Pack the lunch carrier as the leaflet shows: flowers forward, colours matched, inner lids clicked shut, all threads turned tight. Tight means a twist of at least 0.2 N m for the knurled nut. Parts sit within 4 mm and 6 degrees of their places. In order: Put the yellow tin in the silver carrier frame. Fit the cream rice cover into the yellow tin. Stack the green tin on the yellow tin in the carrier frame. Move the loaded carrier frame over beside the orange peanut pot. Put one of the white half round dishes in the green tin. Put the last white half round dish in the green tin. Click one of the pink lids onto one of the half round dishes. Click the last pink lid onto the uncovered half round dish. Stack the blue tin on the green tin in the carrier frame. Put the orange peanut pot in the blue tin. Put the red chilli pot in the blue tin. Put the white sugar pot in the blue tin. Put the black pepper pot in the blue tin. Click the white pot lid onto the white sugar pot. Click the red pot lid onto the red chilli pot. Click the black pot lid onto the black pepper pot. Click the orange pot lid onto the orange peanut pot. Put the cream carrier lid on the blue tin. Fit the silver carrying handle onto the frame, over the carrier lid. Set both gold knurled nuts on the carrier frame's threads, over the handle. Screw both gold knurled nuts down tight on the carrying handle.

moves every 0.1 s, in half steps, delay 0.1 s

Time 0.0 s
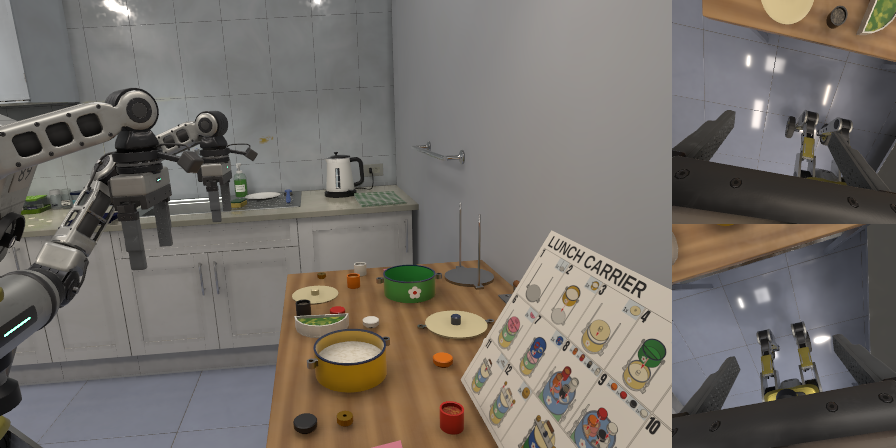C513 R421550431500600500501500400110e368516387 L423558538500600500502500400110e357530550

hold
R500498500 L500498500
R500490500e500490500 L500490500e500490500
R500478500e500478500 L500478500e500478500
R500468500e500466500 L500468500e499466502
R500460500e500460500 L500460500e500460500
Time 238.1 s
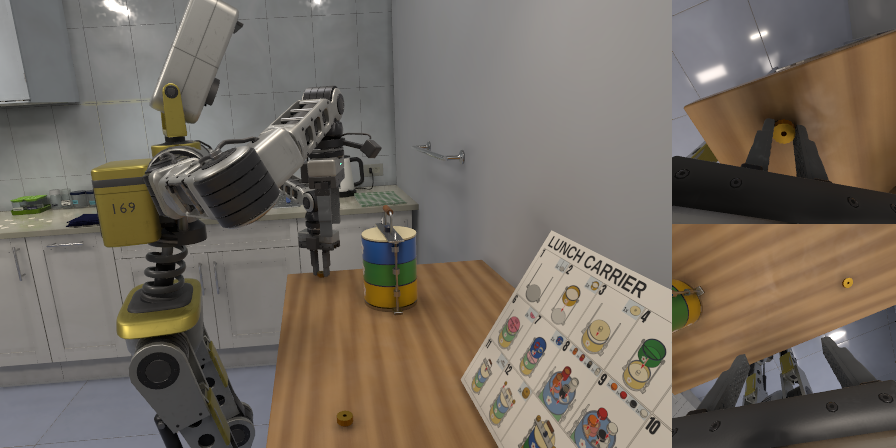C513 R491552463500600500482500402085e462521401 L479614582500600500587500451024e433541636

R568544459500532500494 L481400517502496501500
R573558446500542500500 L469386526502492501500e463446524
R569570434500550500492 L459380534499490502500e447444527
R555578426498556499500 L457380538499490502500
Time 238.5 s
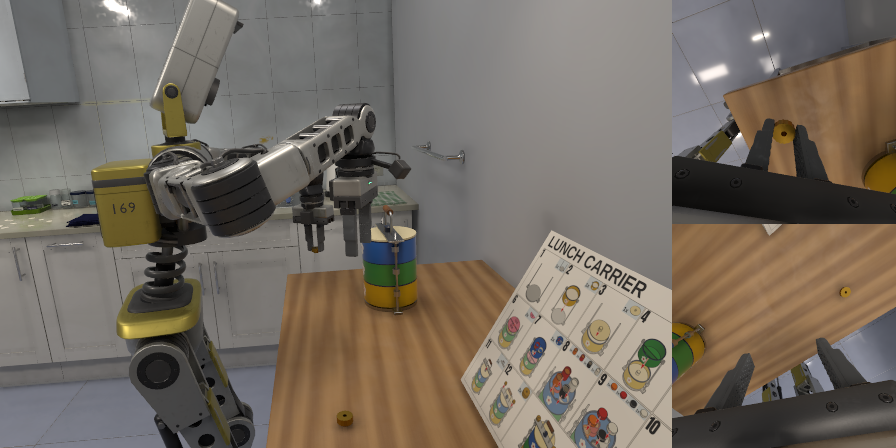C513 R504561455499600500461500408074e461524400 L475595585501600500589499454024e428534640

R534584422499558497493 L455382538501490503500
R510588420499560497500 L454382540502490501500
R485588419499558497493 L454388540500488500500
R461586424500554500500 L458400536499490502500
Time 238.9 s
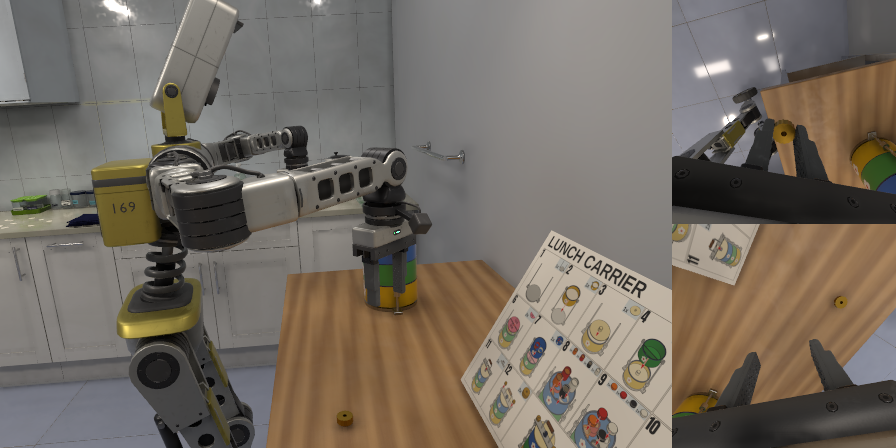C513 R511582436500600500423500437052e450528394 L464565595501600500593499462024e412523645

R444582430500550500495 L467422529501492503500
R433578436501544498500 L479448520
R434574446501534498500e430498485 L488472512
R441568459500518500500e447502492 Le496492500
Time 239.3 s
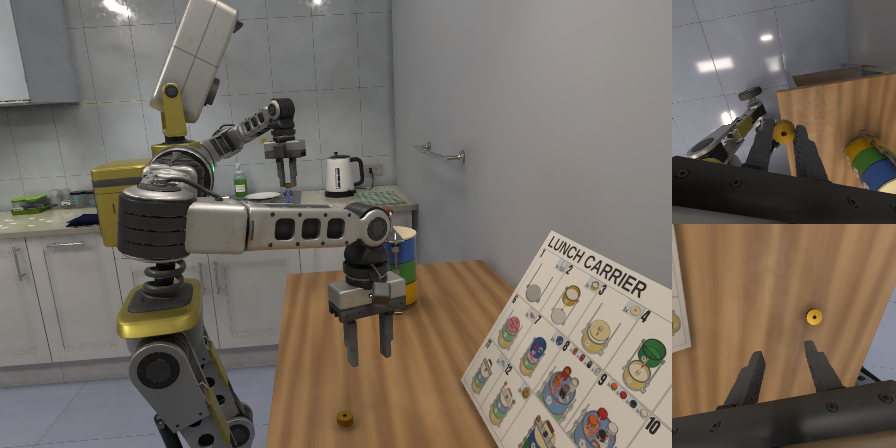C513 R501598422500600500406500465047e438527391 L458551600500600500594500466024e408521645

R458556473 L500498500
R479538488
R491524495
R498510499
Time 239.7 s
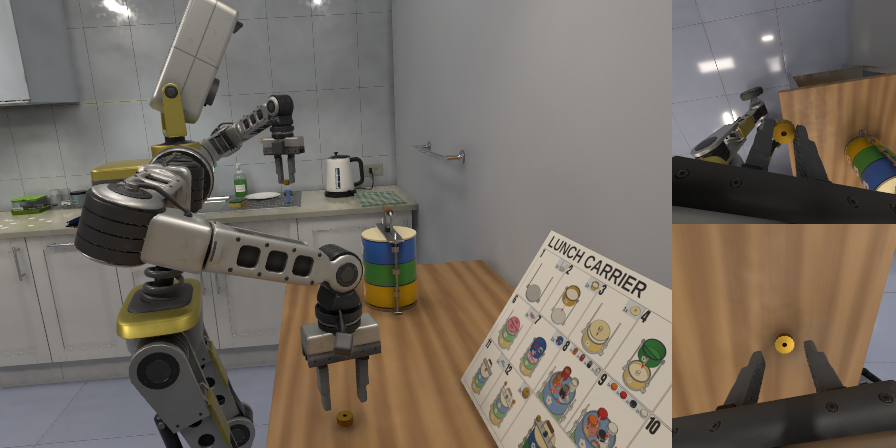C513 R491610416500600500404500472047e430527389 L458550600500600500594500467024e407520645

hold
R500500500500502500500
hold
hold
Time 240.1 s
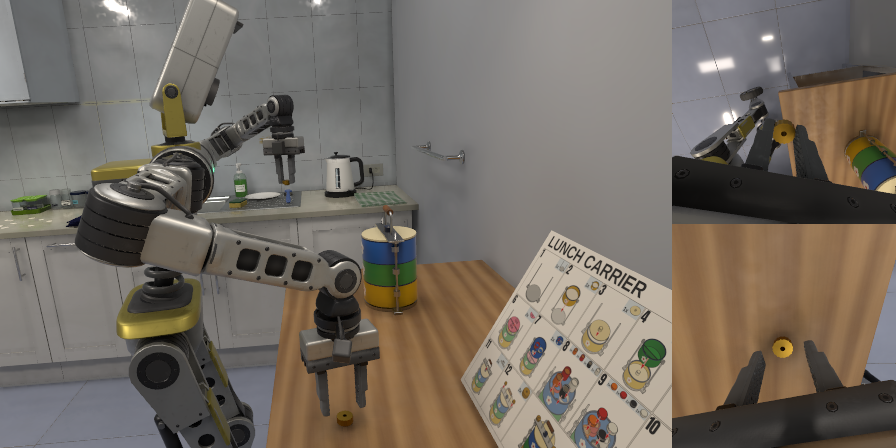C513 R491611416500600500404500473047e430527389 L458550600500600500594500467024e407520645

R502504501
R503510502
R502516501
R500520500
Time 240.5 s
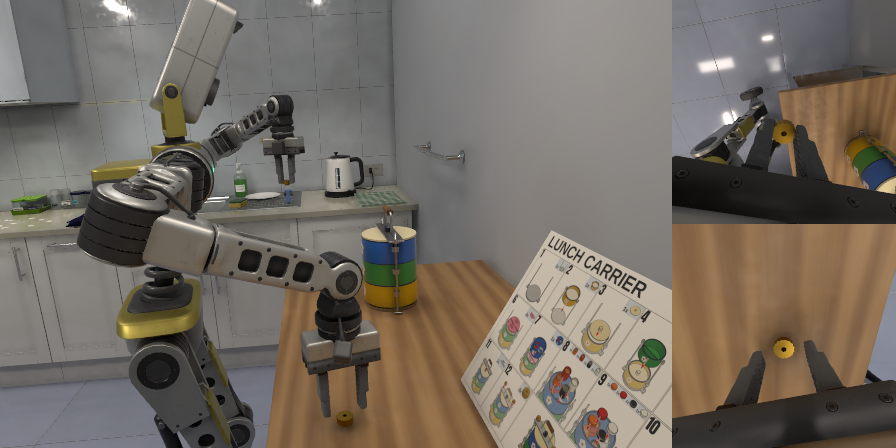C513 R492613416500600500404500473047e432528390 L458550600500600500594500467024e407520645

R500520500
R500516500498500499488
R500510500
hold
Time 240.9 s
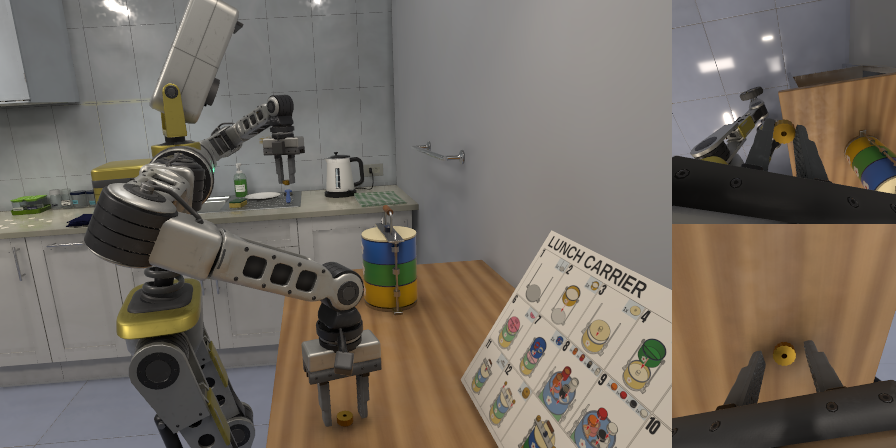C513 R491616416500600500404500473042e433528390 L458550600500600500594500467024e407520645

hold
R500500500500500500480
hold
hold
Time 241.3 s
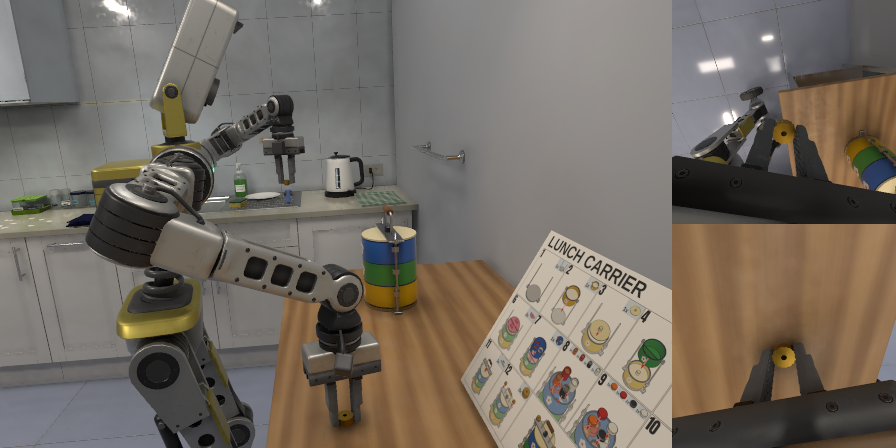C513 R491617416500600499404500473024e433528390 L458550600500600500594500467024e407520645

hold
R500498500 L503500499
R500486500 L511500493
R501468503 L524500482500502500500
R505438512 L547502463
R510414527 L571504446498504499500
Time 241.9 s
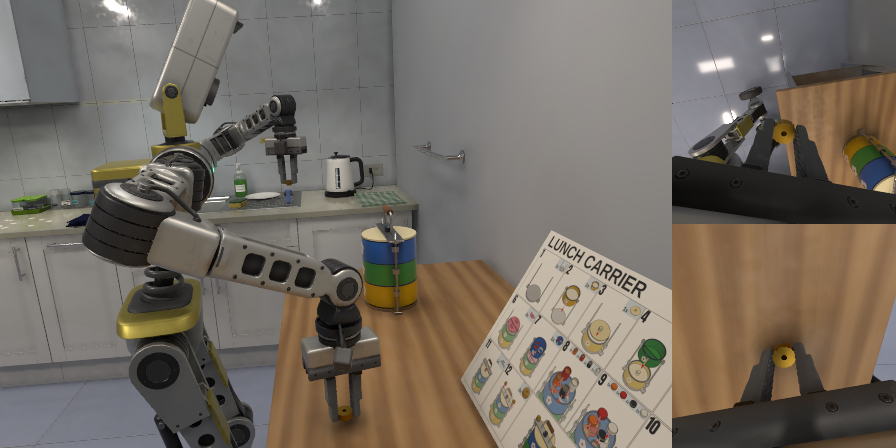C513 R491612417500600499404500473024e431527389 L462550598500600500594500466024e415518644

R519406551502504501500 L589504434
R527408576501508503500 L599506426500504500500
R533416594499510502500 L604508422500506500500
R536424602500510500500 L604510422
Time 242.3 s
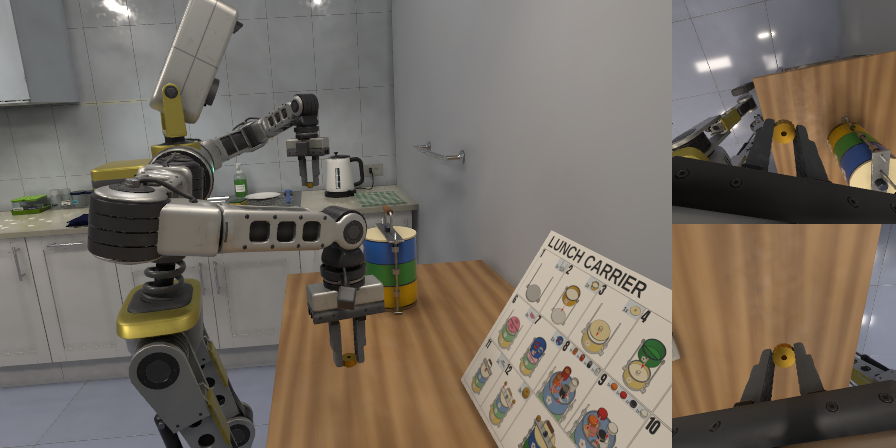C513 R496592429500600500403500477024e439528391 L481551583499600500593501463024e439516633

R537430607500510500500 L604512422499504497500
R537438612500510500500e607490544 L604514422499506497500e585494413
R540444614502510501500e607482555 L604520424501506498500e574492409
R540448614502510501500e603480565 L602526425499504497500
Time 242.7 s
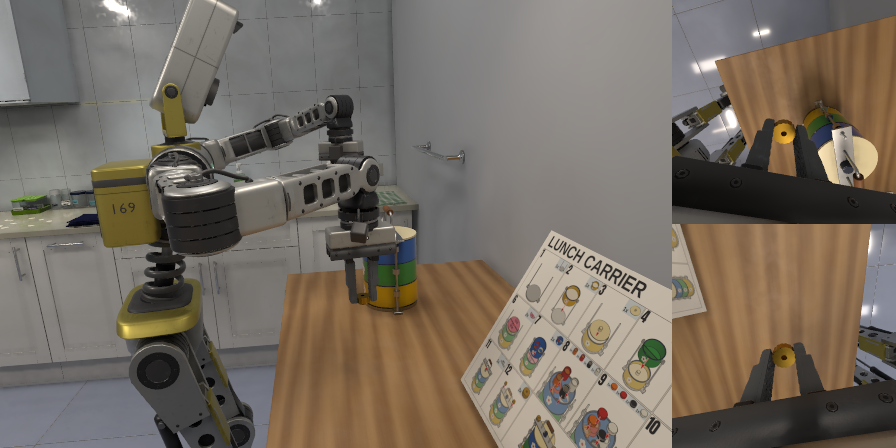C513 R504577453500600499401500484024e461526400 L504554566499600500591501459024e458514614

R540452618501510498500e599480576 L587532435499504497500
R542454619501512498500e594476589 L570538448
R541460621500512500500e584476595 L542536471
R541466621501510498500e572474602 L518530489
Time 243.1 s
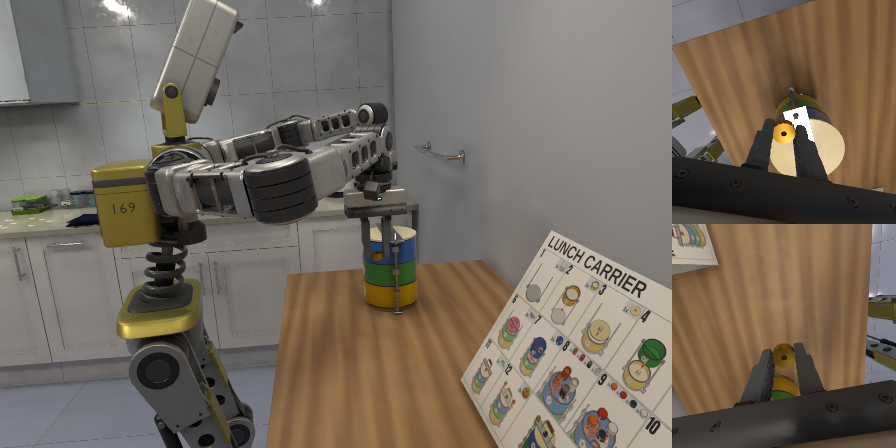C513 R512568475500600499400500492024e477522413 L520560553499600500591501457024e466516600

R540470623501510498500e562480608 L505516499
R540478618501510498500e551484611
R536494602501508498500 L500500500
R530506580501504498500
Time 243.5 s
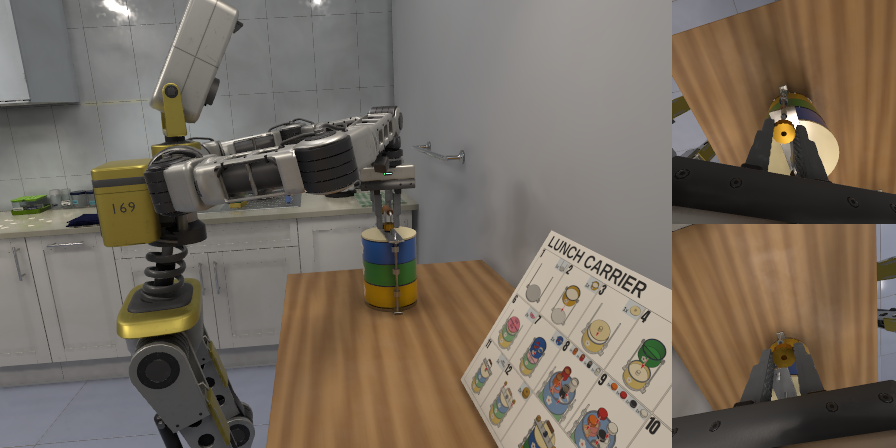C513 R521561502499600499400499500024e492518437 L522565552500600500591500458024e467518598

R517518547
R508524518
R502516504 L500498500
hold
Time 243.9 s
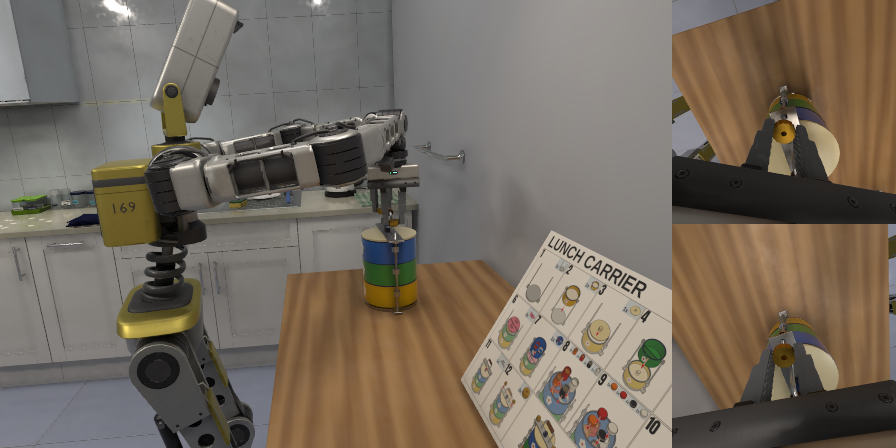C513 R525564514500600500400500502024e495519449 L522565552500600500590500457024e467518598

hold
R501500498
hold
R503502499 L501500503
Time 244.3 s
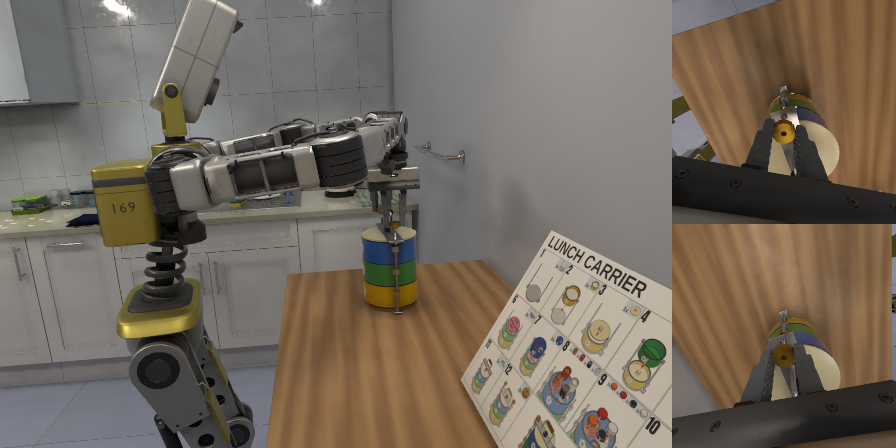C513 R525564514500600500400500502024e495519449 L522565552500600500591500457024e467518598

L501502503
R502506501 L501506503
R500510500 L500510500
R500510500 L500512500
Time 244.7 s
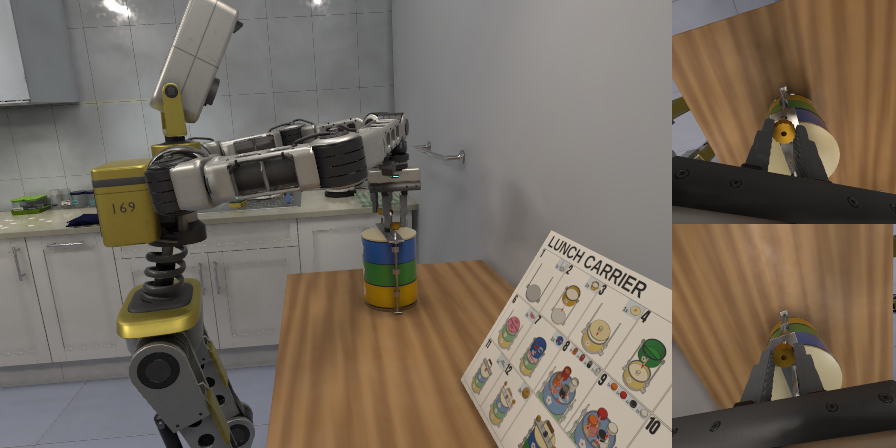C513 R526566514500600500400500502024e495519449 L522565552500600500591500457024e467518598

R500510500 L500512500
R500510500 L500510500
R500510500 L500510500
R500510500 L500510500
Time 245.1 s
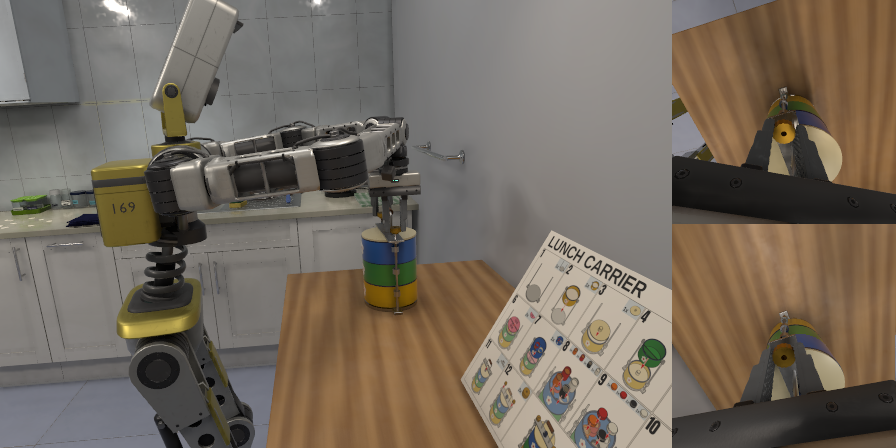C513 R525568514500600500400500502024e495520448 L522568552500600500590500457024e467520598

R500512500 L500512500
R500512500 L500512500
R500510500 L500510500
hold
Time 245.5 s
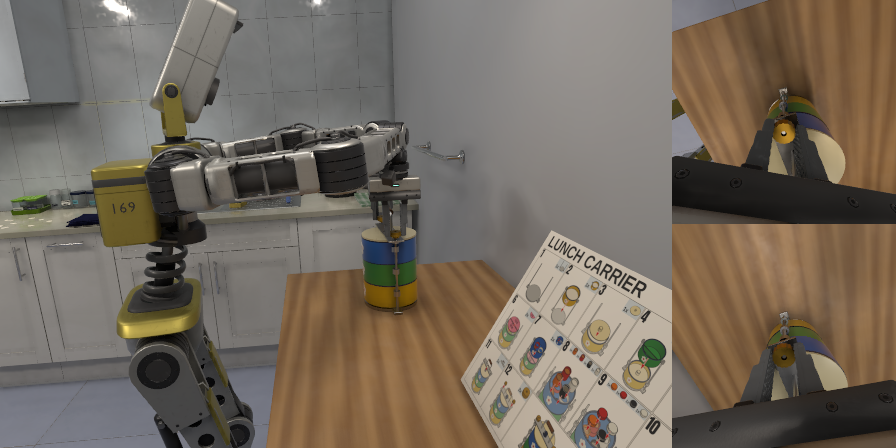C513 R525570514500600500400500502024e495521448 L522570552500600500590500457024e467521599

hold
R500504500500548500500 L500502500500546500500
R500504500500594500500 L500502500501594498500
R501504498500610500500 L500502500501610498500
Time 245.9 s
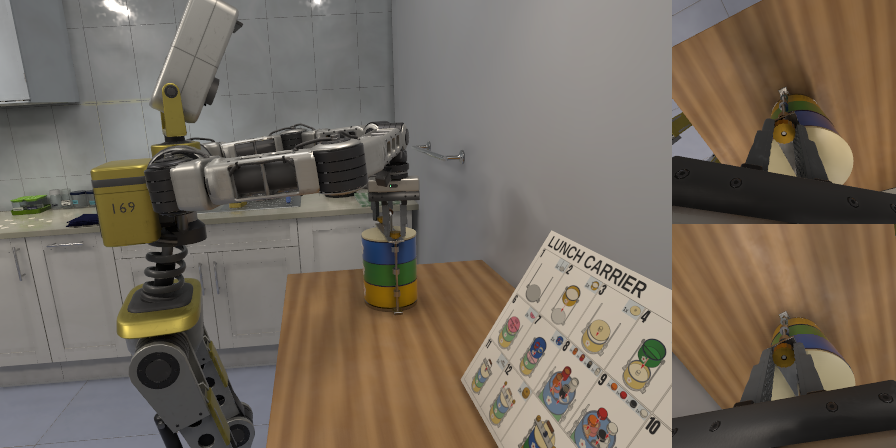C513 R525570514500600500406500535024e495521448 L522571552500600500571500430024e467522599

R501504498500612500500 L500502500500610500500e500500500
R501504498500614500500 L500502500502612501500
R501504498500614500500e500494500 L499502502502612501500
R501504498500612500500 L499502502500612500500
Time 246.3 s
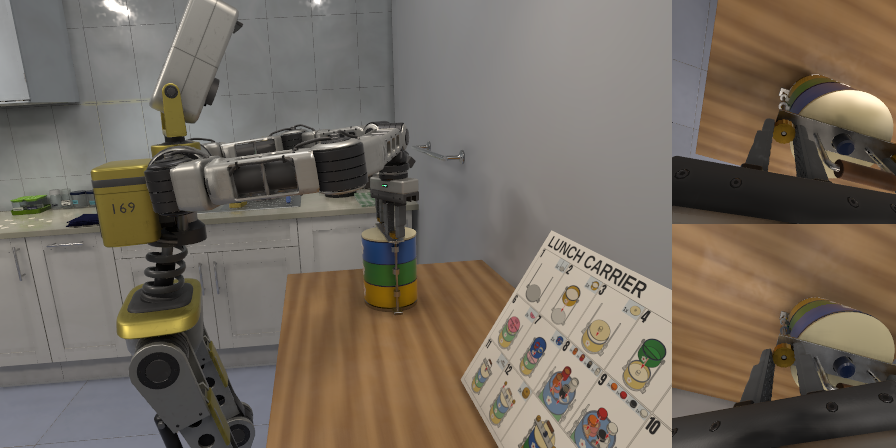C513 R525570514500600500454500589024e495521448 L522571552500600500506500400024e467522599

R501504498500612500500 L499502502500612500500
R501504498500614500500 L501502503503610499500e501498498
R501504498500614500500 L501502503503610499500
R501504498500612500500e498490496 L501502503503612499500
